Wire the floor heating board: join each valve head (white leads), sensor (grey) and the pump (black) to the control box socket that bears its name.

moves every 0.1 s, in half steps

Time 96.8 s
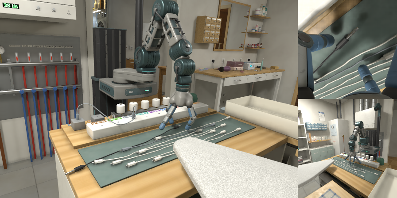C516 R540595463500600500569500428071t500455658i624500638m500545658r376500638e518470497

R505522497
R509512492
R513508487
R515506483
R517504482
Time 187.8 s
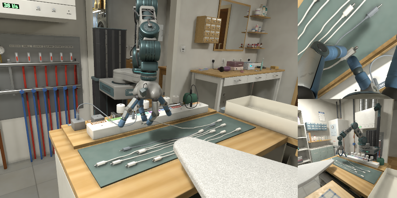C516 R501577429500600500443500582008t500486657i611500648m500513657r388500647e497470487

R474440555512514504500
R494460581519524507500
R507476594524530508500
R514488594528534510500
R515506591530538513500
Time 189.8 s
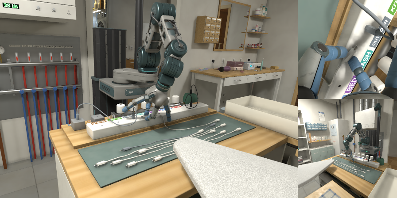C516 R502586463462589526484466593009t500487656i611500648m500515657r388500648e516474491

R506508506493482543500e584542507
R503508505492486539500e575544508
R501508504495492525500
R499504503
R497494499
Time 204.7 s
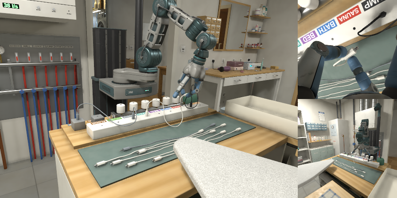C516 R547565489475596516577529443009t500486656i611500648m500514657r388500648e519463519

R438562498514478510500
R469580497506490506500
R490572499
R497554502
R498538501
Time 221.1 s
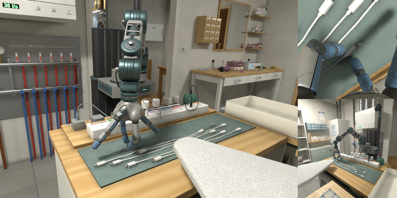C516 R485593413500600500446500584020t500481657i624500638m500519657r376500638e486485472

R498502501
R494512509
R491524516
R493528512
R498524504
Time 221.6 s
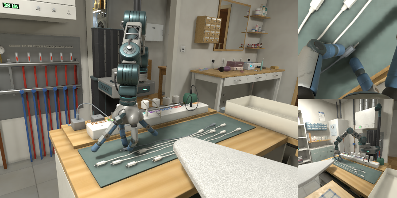C516 R484597415500600500446500584020t500481657i624500638m500519657r376500638e486486471

R500514500
hold
hold
Rt500505500m500495500
hold
Rt500505500m500495500
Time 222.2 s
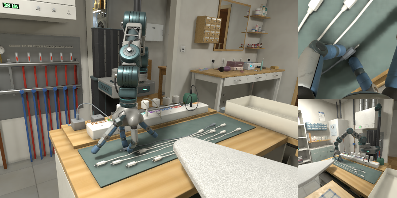C516 R484598415500600500446500584014t500484658i624500638m500516657r376500638e486487471

Rt500503499i499500501m500495498r501500501
Rt500503499i497500503m500495498r504500503
Rt500504498i495500504r505500505
Ri495500504r506500505
Rt500503499i496500503r507500505
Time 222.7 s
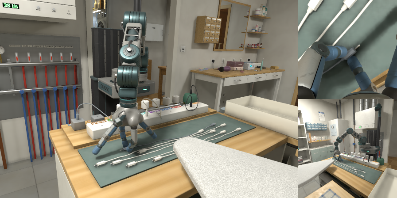C516 R484599415500600500446500584008t500487657i619500642m500513657r380500642e486487471

Ri494500505r504500503
Ri494500505r505500504
R500498500m500496498r504500503
R500494500i500500499
R500484500i503500498
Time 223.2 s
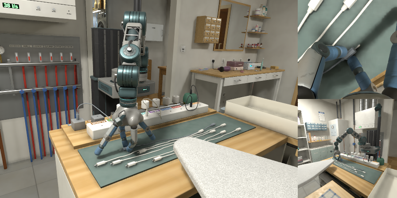C516 R484598415500600500446500584008t500487657i613500647m500513657r388500648e486487471

R500470500i501500499
R484458494i498500502
R457450483i499500501
R434444472
R422440470i503500498
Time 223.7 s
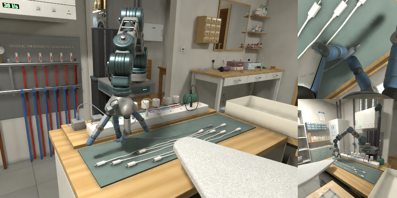C516 R476587412500600500446500584008t500487657i614500647m500513657r389500648e481483473

R421436471
R419436472
R420434476
R419432486502502499500
R438438515506506501500
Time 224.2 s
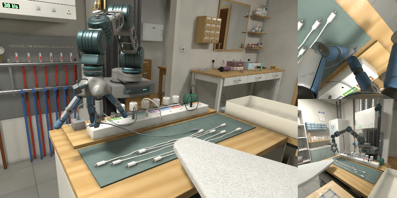C516 R457571406500600500446500584008t500487657i616500645m500513657r389500648e469480473

R468454553514514503500
R503478577521524506500
R526500583525530510500
R538522583529532512500
R542538578532534512500
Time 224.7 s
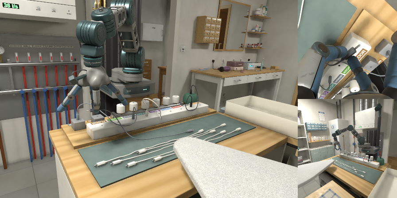C516 R455565424497598518466482592008t500487657i616500645m500513657r389500648e473476478

R538552564528530513500
R526568543519522511500
R515568523512512507500
R507558510
R502542503
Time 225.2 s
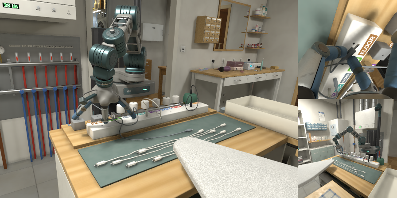C516 R461580435494594534484466593008t500487657i616500645m500513657r389500648e478482473

R501532502
R500522500
R499516503
R499512503499498506500
R502510503497494514500
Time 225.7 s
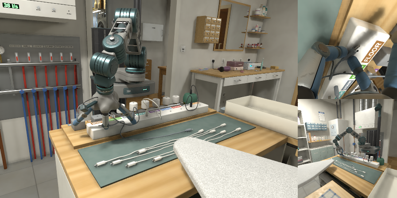C516 R461586435493594533484466593008t500487657i616500645m500513657r389500648e478484471

R503512505497492524500
R505512504495488532500
R507510503493484540500
R508510504492482546500
R506508506492482546500
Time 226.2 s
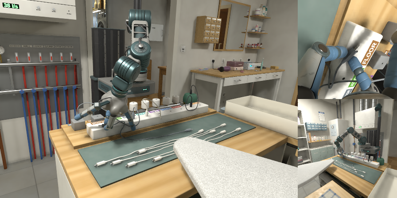C516 R462586435462589526483466593009t500487657i616500645m500515657r389500648e492485472

R505508504493484543500
R501508502495488532500
hold
R497500499
R499488498498500501500
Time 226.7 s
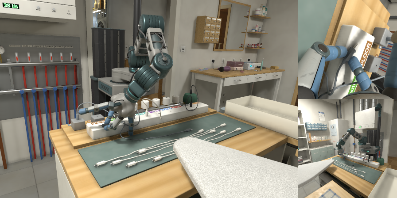C516 R462587435442579519483465592010t500486657i616500645m500514657r389500648e503490472

R501484497
hold
R502496499
hold
hold
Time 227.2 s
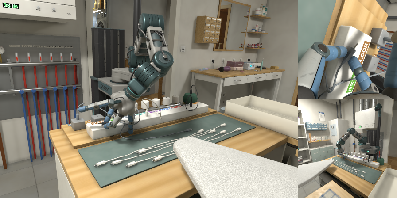C516 R462584435441579518484466593010t500486658i616500645m500514657r389500648e503488473

hold
hold
R498462501t500504498i501500499m500493497
R498422501503498498500t500506497i499500501m500491496r504500503
R497400502511488495500i497500503m500490496r507500504
R495402503523478492500i495500504r507500504
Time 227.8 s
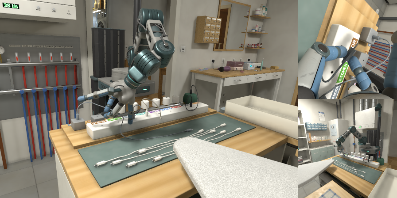C516 R462571435442579519480464591009t500487657i615500646m500514657r392500650e501482477

R493428504539462486500i495500503r505500503
R489460505552450480500i497500502r506500503
R486486507557444477500i497500502m500490495r506500503
R486502507557442474500t500506497i494500504
R487512506555442471500
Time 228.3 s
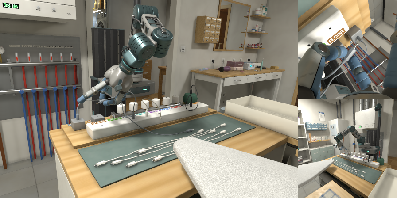C516 R459561437446580528438440550009t500487657i609500650m500514658r400500655e495481474

R487518506554442469500
R487522506551442469500
R488524508551442469500
R488526508552442466500
R487530506549442462500r502500501
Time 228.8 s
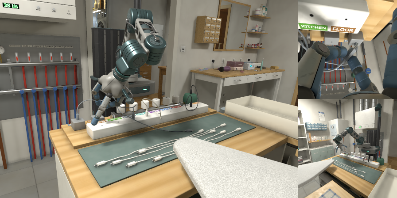C516 R456567439452578539413455481009t500487657i605500653m500514658r401500655e490486467

R486532507548444461500
R488536508547446462500
R491544504537456468500
R492548503527470475500
R495530503514484486500
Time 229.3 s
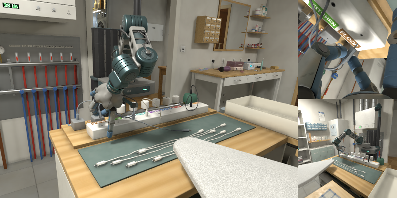C516 R454577441457576548423497436009t500487657i605500653m500514658r403500656e485492462

hold
R502500499
hold
hold
R501504497t500508496m500488494
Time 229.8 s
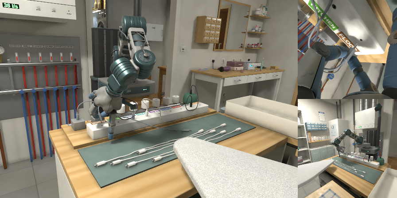C516 R454579441458577548425500434009t500487657i605500653m500514658r403500656e485493462

R504510495m500487493
R506514494
R504512495
R502506496
hold
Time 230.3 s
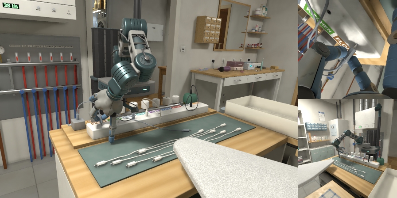C516 R454581440458577548425500434008t500487657i605500653m500513657r403500656e485495461

R502500496495498496500
R504498495491498494500
R506498494490500492500
R507500493491500489500
R507500493491500489500
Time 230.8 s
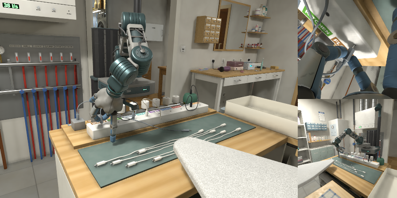C516 R456581439461581543425500434008t500487657i605500653m500513657r403500656e484488464

R506498494490500492500
R504498495494500494500
hold
R500500500
hold
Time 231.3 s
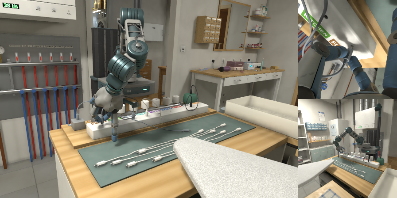C516 R456581438465585540425500434008t500487657i605500653m500513657r403500656e482485466

hold
hold
R500500500t500514492i502500498m500479487r496500498
R498500501t500522486m500468477
R498504501t500524484i500500499m500465473r498500499
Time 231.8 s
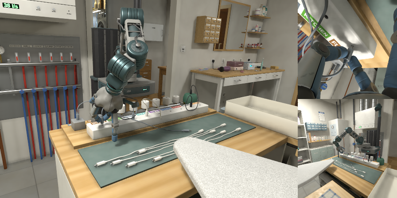C516 R456581438465585539425500433007t500488656i606500651m500513657r400500655e482485467

R498508501i495500503r501500500
R500512500i493500504r502500501
R500514500i493500504m500465474
R500516500
R500516500
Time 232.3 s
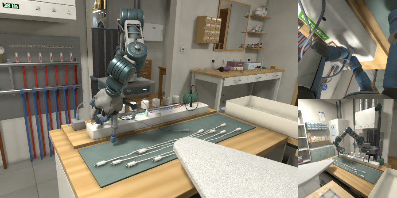C516 R456583438465585539425500434006t500488656i599500656m500513657r402500655e482485466

R500514500
hold
R500504500
R502498499
hold
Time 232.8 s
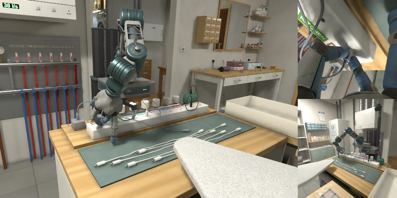C516 R456584438465585540425500434006t500488656i598500656m500513657r402500655e482486466

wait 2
Rt500512494m500481489
Rt500500499m500500499
R500498500t500498500m500502500
Rt500496500m500504500
Rt500490500i507500496m500510500r493500496
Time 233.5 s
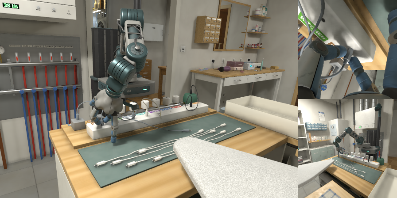C516 R456584438465585539425500433012t500485656i598500656m500516657r402500655e482485466

Rt500488501i515500491m500511500r485500491
Rt500492501i520500487m500508500r485500491
Ri516500489r486500491
Rt500499500i512500491r489500492
Ri507500494r490500492
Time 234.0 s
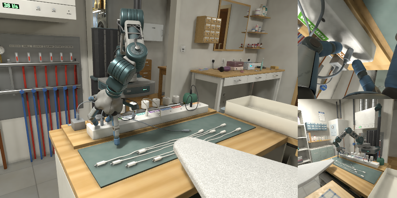C516 R456583438465585539425500434034t500474657i621500641m500526657r382500643e482485466

hold
Ri502500498
R500480500
R500446500i501500499r499500499
R503416501499502498500
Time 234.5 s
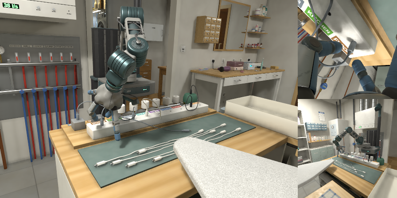C516 R456576438465585539425500433034t500474657i623500639m500526657r376500639e482483467

R507402503498502497500
R514400507494504492500
R529406512490506485500
R545420518488508479500
R563440523486510476500
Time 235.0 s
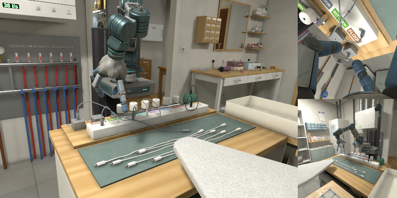C516 R464552440478592532423504437034t500474657i624500638m500526657r376500638e480471480

R579462529488514482500
R594478534491514489500
R600490532495514496500
R600500532497514499500
R599508533498512504500
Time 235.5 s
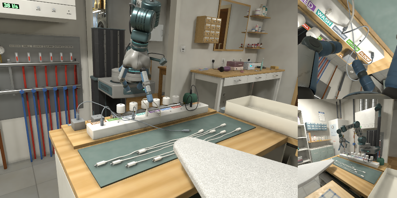C516 R489549448487595528415505447034t500474657i624500638m500526657r376500638e491465496

R600514532498512504500
R599518530499512503500
R596524530498512501500
R591534529498512501500
R587546526497512502500
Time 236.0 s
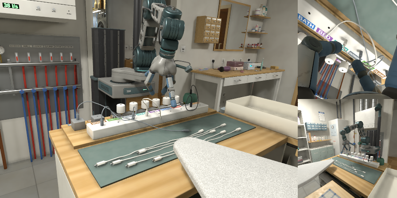C516 R515556456487595528410501456034t500474657i624500638m500526657r376500638e505467502

R568558520498508501500
R537566512500504500500
R512556504499502498500
R502528499
R500506500
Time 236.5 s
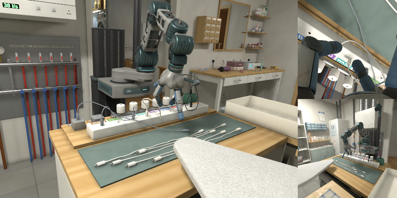C516 R523568458487595528409500459034t500474657i624500638m500526657r376500638e511472500

hold
hold
R496514505497502499500
R491530511493502497500
R488538515491502497500
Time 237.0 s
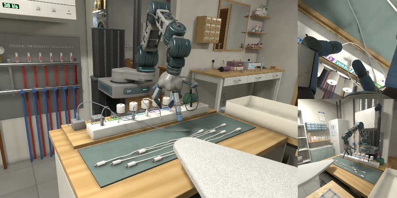C516 R521572460489596525408500460034t500474657i624500638m500526657r376500638e511471501

R488536515491504497500
R490536514491504497500
R490538514492502496500
R492546510495502496500
R496552508
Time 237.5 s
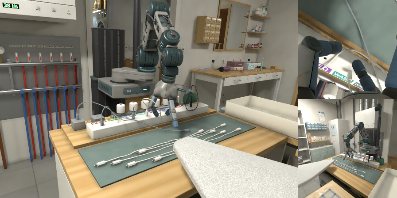C516 R519583463493598520407500463034t500474657i624500638m500526657r376500638e510471502

R497556507
R496552505
R498534504
hold
hold
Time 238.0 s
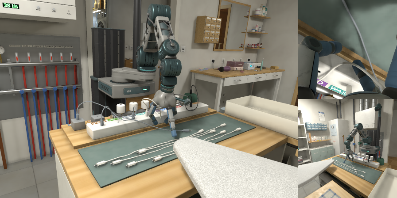C516 R519592464493598520407500463034t500474657i624500638m500526657r376500638e511475498

hold
hold
Rt500504500m500495500
hold
Rt500505500m500495500
Rt500505500m500495500
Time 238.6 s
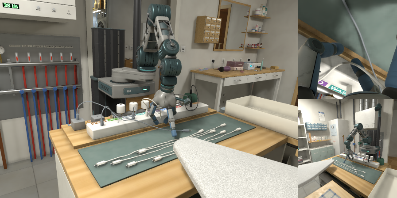C516 R519592464493598519407500463024t500479657i624500638m500521657r376500638e511475498

Rt500505500m500495500
Rt500505500m500495500
Rt500505500m500495500
Rt500505500m500495500
Rt500505500m500495500
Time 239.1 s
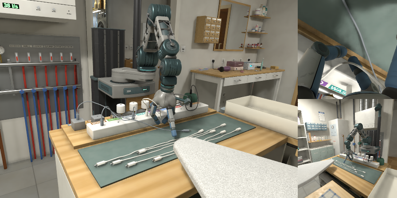C516 R519592464493598519407500463009t500487657i624500638m500514658r376500638e511475498

Rt500505500m500495500
Rt500505500m500495500
Rt500505500m500495500
Rt500501499m500498499
Rt500504498i499500501m500493497r503500502
Rt500507496i495500505m500489494r507500506
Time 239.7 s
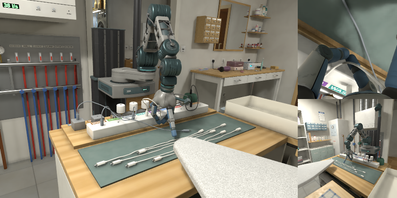C516 R519592464493598519407500463000t500492657i624500638m500508657r377500639e511475498

Rt500504498i493500506m500494497
Rt500503499i493500506m500495498r506500505
R500496500i496500503r507500505
R504476499i498500502r507500505
R507454500498500501500m500496497r504500503
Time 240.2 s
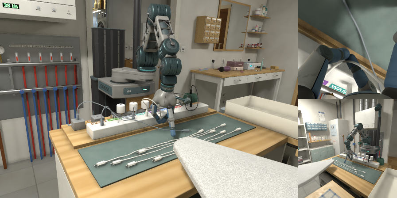C516 R519590464493598520407500463000t500493657i616500645m500508658r387500647e511474499

R511434505494502499500i498500501m500495497
R511422512489508495500t500506497i499500500m500491495r502500501
R512412518485514496500i497500502m500490495r506500504
R518408524484518494500t500506497i493500505r507500504
R531406525482526495500i493500505r507500504
